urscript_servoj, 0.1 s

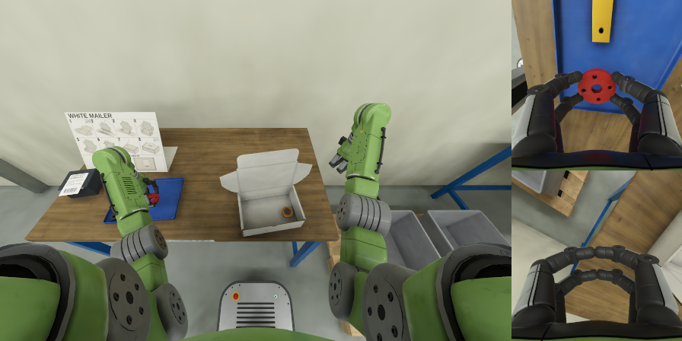R joints 18 13 69 33 117 152 -25, 562 -355 161, 1 0 -100, -55 83 0, 0, tips 18 -8 130, 18 4 130, -18 6 130, -18 -7 130. L joints 34 -3 68 41 129 136 -73, 468 454 66, 0 0 -100, 98 19 0, 39, tips 19 28 146, 18 -28 146, -18 -28 145, -18 29 146. Torso joints 764. Base. Head 0 52. Camera 109 1 724, 61 0 -79, 0 -100 0
servoj([0.3199, 0.2327, 1.1977, 0.5727, 2.0366, 2.6546, -0.4421]) # right
rq_move(255) # right
set_thumb([0.018, -0.008, 0.130]) # right
set_index([0.018, 0.004, 0.130]) # right
set_middle([-0.018, 0.006, 0.130]) # right
set_ring([-0.018, -0.007, 0.130]) # right
servoj([0.5882, -0.0485, 1.1894, 0.7233, 2.2597, 2.3662, -1.2793]) # left
rq_move(176) # left
set_thumb([0.019, 0.028, 0.146]) # left
set_index([0.018, -0.028, 0.146]) # left
set_middle([-0.018, -0.028, 0.145]) # left
set_ring([-0.018, 0.029, 0.146]) # left
set_torso([0.764])
set_base([0.000, 0.000, 0.0000])
set_head([-0.0004, 0.9066])

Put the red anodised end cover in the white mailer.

servoj([0.3198, 0.2333, 1.1968, 0.5729, 2.0370, 2.6543, -0.4416]) # right
set_thumb([0.018, -0.007, 0.129]) # right
set_index([0.018, 0.002, 0.129]) # right
set_middle([-0.018, 0.004, 0.129]) # right
set_ring([-0.018, -0.004, 0.129]) # right
servoj([0.5876, -0.0321, 1.3149, 0.6448, 2.1635, 2.4977, -1.3747]) # left
rq_move(206) # left
set_thumb([0.018, 0.007, 0.139]) # left
set_index([0.018, 0.003, 0.134]) # left
set_middle([-0.018, 0.003, 0.133]) # left
set_ring([-0.018, -0.003, 0.134]) # left
set_base([0.000, 0.000, 0.0001])
